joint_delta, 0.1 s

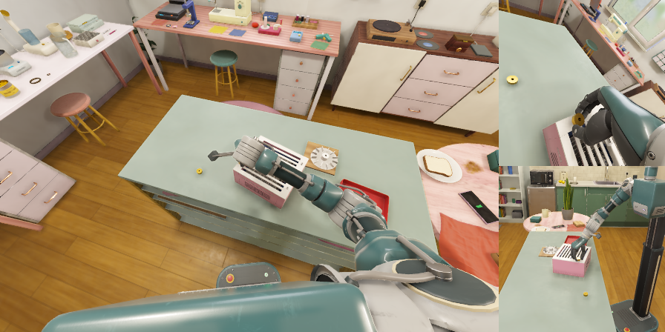R joints 33 25 -55 107 11 -83 54, 521 -12 134, 1 0 -100, 100 5 1, 19, tips 15 26 124, 24 61 125, 6 59 125, -10 40 62, -21 39 56. Torso joints 822. Base. Head -5 58. Camera 122 -10 729, 53 -4 -85, -9 -100 0

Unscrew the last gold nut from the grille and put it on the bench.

R537573482489688665261485t501507498i499495498m500496498r500500497l500500499 B500500500 E501499
